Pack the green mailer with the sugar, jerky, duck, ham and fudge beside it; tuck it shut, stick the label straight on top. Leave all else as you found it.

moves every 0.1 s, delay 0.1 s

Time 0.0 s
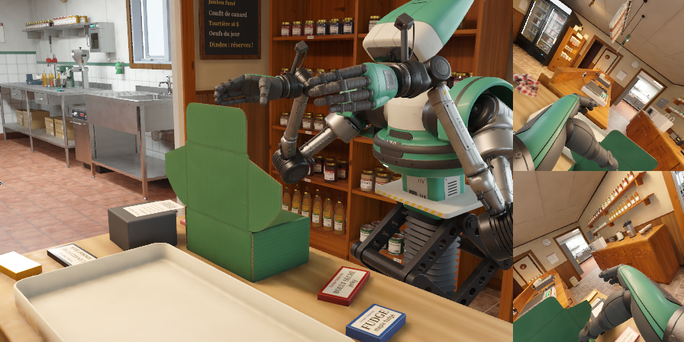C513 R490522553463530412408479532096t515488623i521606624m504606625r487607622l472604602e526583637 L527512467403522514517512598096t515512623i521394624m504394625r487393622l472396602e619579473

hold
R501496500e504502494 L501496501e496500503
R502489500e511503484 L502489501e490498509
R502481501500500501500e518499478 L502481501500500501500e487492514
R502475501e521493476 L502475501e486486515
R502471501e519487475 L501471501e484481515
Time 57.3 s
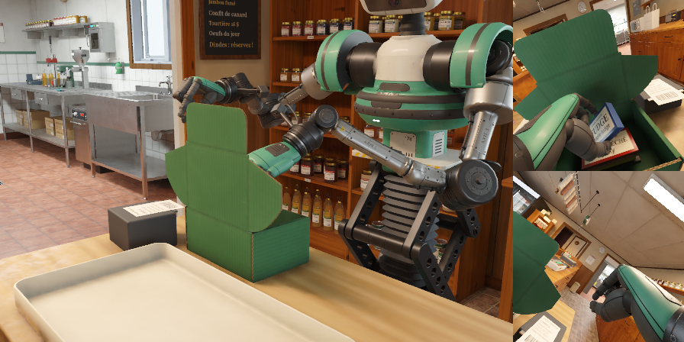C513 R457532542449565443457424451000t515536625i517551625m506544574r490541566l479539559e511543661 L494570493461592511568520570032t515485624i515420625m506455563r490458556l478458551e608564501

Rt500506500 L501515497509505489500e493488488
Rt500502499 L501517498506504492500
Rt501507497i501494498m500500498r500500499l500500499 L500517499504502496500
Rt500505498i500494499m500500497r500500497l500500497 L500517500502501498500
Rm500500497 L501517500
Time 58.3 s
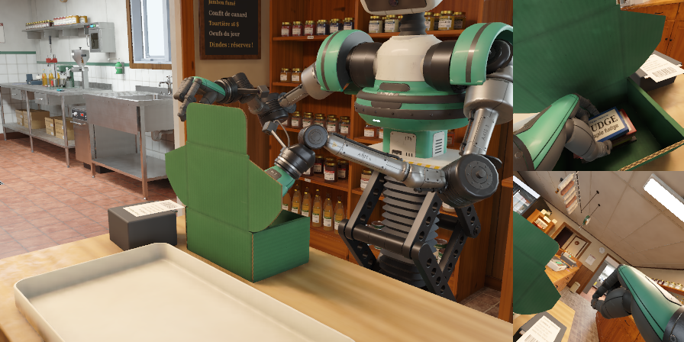C513 R458531542449565443457424451000t515540624i517551625m506544569r490541561l479540555e511543661 L495583492477594525574500567032t516485624i515420625m506455563r490457556l478458551e606562499

R501498496 Lt499494500i500506500
R505493483 Lt500499500i500501500
R510486468 L501497499t500501500i500499500
R515479453 L503485496499500500500t500502500i500499500
R518475443500499500500 L509472491497500501500t500502500i500499500
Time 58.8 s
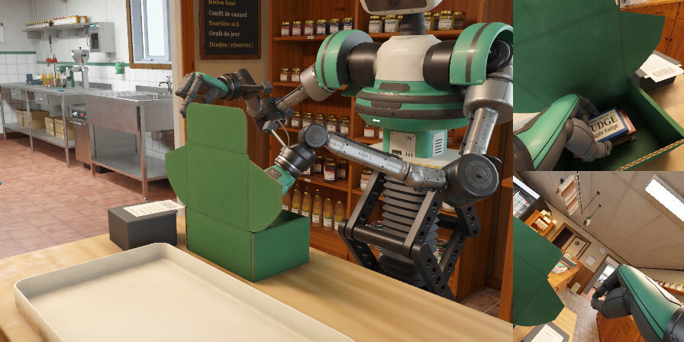C513 R461527530449565443457424452000t515540624i517551625m506544568r490541561l479540555e507548647 L495581492477594525574501567035t516487624i515418626m506455563r490457556l478458551e606562499

R520473438 L522467480493499504500t500502500i500498500
R520474438501499501500 L534470470490498506500t500507500i500493500m500501505r500502503l500501501
R520476437500499501500i500497499e494493430 L541476463488498507500t499508500i500493500m500500506r500502506l501502505
R518480437500499500500t500504499 L543481460487498507500m500500506r500500505l500502504
R515485437500499500500i501497499 L542485457486499508500m500500506r500501503l501502506
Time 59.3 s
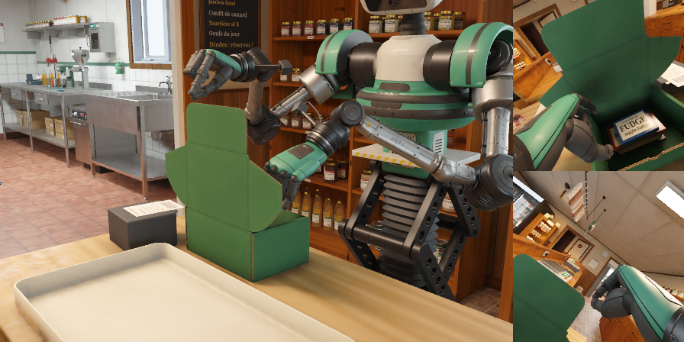C513 R471514498450565443458424450000t515539624i517551625m506544568r490541561l479540555e502547610 L511567476467594506571520567046t515494624i515411626m506456569r490459561l478460555e623561491

R512492442t501504498 L538487455485500508500m500501505r500500502e552492486
R508501455 L530487451483501508500m500501504r500500502l501501504e547487487
R504508471t500504499i500500499m500500501r500500501l500499501 L518486449483504509500r500500502l500500502
R501507488499500500500t500505499i500499500m500500502 L497486449483508508500r500500502
L477487452484510507500r500500502
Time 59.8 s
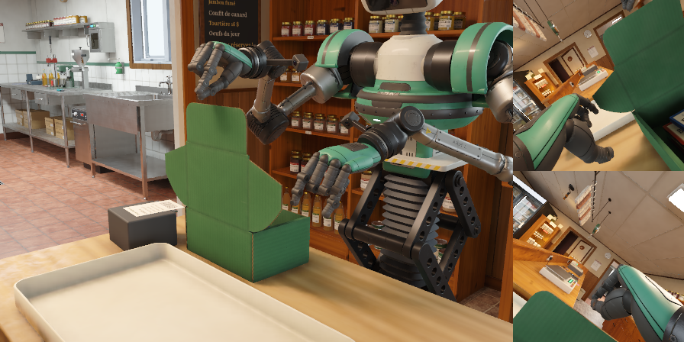C513 R475514477450565443458424450000t515538625i518549625m506544569r490541562l479540556e507544592 L523559449453586482569549553047t515496624i515411626m506457574r490459564l479461559e643555484

R498501501t500504499i500501500r500500501l500500501 L461489460486511505500r500500502
Rt500505498i500497499 L456492471489511504500r500501501
Rm500500499r500500499l500500499 L461494488492508503500r500501501
L473496501496504502500
L486498506498502501500
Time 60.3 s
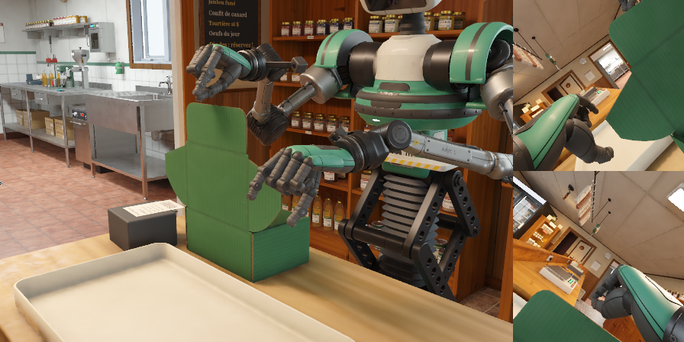C513 R474515477450565442458424450000t515540624i517551626m506544569r490541561l478540556e507544592 L505555437444579475572561533047t515496624i515411626m506457574r490460566l479461559e629549479

Rm500500499
Ri501497499 L499499501
hold
hold
R500506502
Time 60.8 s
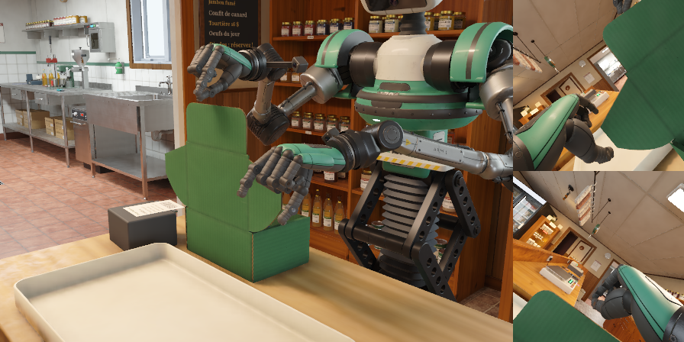C513 R474515478450565442458424450000t515540624i518551626m506544568r490541561l478540555e507544592 L503555437444579475572562532047t515496624i515411626m506457574r490460566l479461559e628549479

R501511503500501500500
R501511502
R502507502499500501500
R508506507498500502500
R515505513497500502500
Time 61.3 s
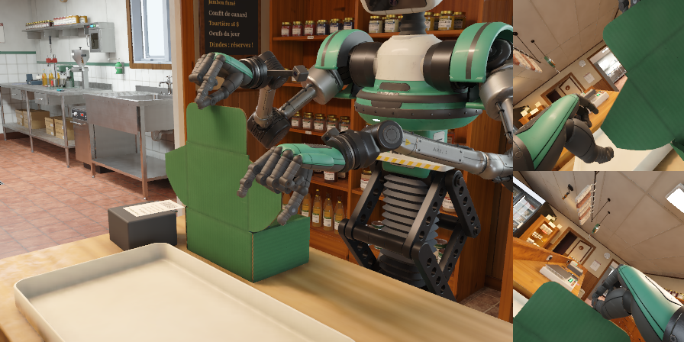C513 R476518479449563442459423452000t514542623i518552626m506544568r490541561l478540555e508548595 L503555437444579475572562532047t515496624i515411626m506457574r490460566l479461559e628549479

R515506513495500504500
R510507510494500506500t501501499
R507509507493500506500i500496498e506514514
R506510506493500506500
R508511507493500507500
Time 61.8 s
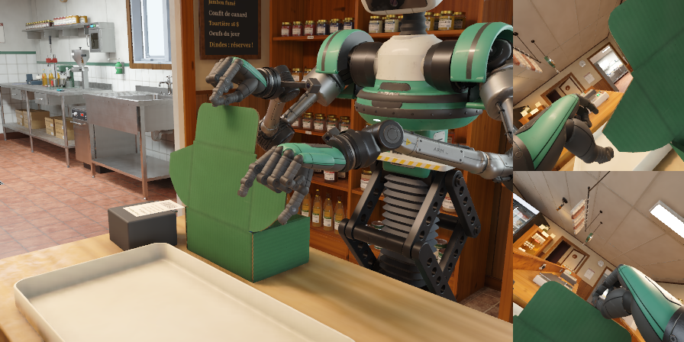C513 R482519485444551435467414461000t514545622i517555626m506544568r490541561l478540555e511555601 L504555438444579475572562532047t515496624i515411626m506457574r490460566l479461559e628550479

R509511508492500507500t500498500
R508514507493500506500t500497501i501494499
R507519507494500505500
R508529508i501494498
R510539509t501493501i501493498
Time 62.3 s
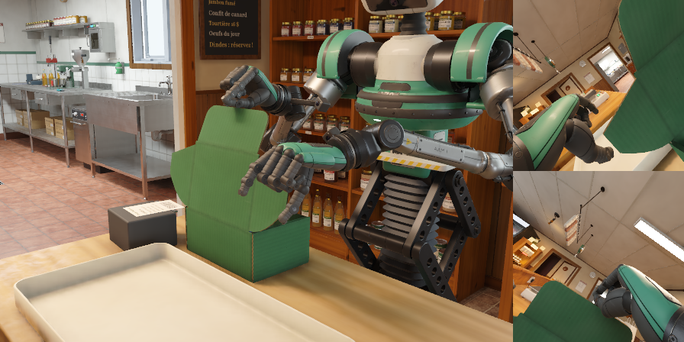C513 R488523490440538430475408471000t514547621i517556627m506544568r490541561l478540555e518563609 L504555438444579475572562532047t515496624i515411626m506457574r490460566l479461559e628550479

R507540508501501499500e513514518
R504535506503501498500
R501528505505500496500
R500522504506500495500
R499517502507500494500
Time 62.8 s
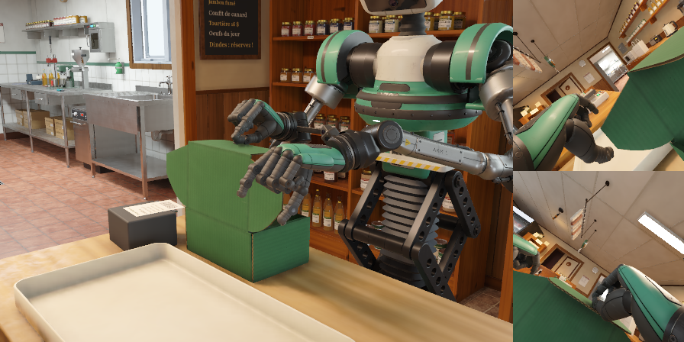C513 R490540493442546433470411465000t515543621i518553626m506544568r490541561l478540555e521567615 L504555437444579475572562532047t515496624i515411626m506457574r490460566l479461559e628550479

R497515499507500494500t499500500i501496498
R497510499505500496500t500502499i501493497m500500498r499501498l500501498
Rm500500497r499500497l501501498
Rm500500497r500500497l501501498
R499501500t499496502i500498500m500501498r500501498l500501498
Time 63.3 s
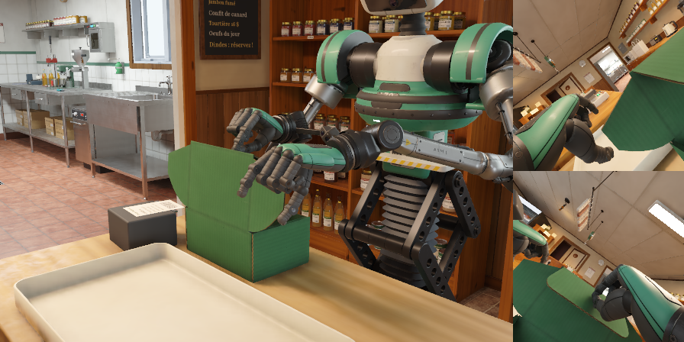C513 R490544493445553436465415460000t515545620i519554626m506544566r490541559l479541553e521567615 L504555437444579475572562532047t515496624i515411626m506457574r490460566l479461559e628550479

R498499501t499483503i499509502m500499508r500499508l500499506
R496489507t499477503i498517501m500500509
R492477515t498469502i499522501m500499507
R488467522t499467501i498520499m500501503r500500502e481486514
R483464527t499468500i498517499
